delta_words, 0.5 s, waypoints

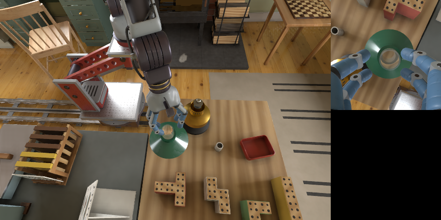R -21 501 243, 11 95 -28, -94 1 -34, 46, tips 18 -31 147, 18 31 147, -18 32 147, -18 -32 147. Base. Camera 702, -5 86 51, 100 6 0

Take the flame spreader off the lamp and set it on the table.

R right 82 up 27 away 65 tipnear 4 ccw 10 tipright 2 close 20t500509499i500490499m500489499r500510499 B499500500
